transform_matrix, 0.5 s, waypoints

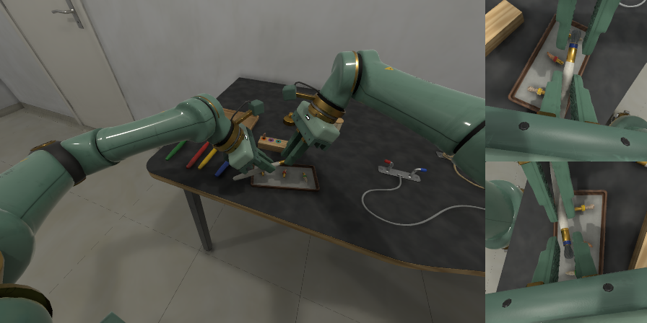R 589 96 91, -25 34 -90, 82 57 -1, 18. L 562 135 68, 41 -57 -71, -82 -57 -1, 12. Camera 226 37 414, 64 32 -70, 45 -89 0
right matrix: -0.512 0.821 -0.252 0.589 0.746 0.570 0.344 0.096 0.426 -0.012 -0.904 0.091; gripper: 0.018
left matrix: 0.402 -0.819 0.410 0.562 -0.586 -0.574 -0.572 0.135 0.704 -0.010 -0.710 0.068; gripper: 0.012

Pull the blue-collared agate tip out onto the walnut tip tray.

right matrix: -0.512 0.822 -0.251 0.589 0.746 0.570 0.345 0.096 0.427 -0.011 -0.904 0.091; gripper: 0.000
left gripper: 0.000
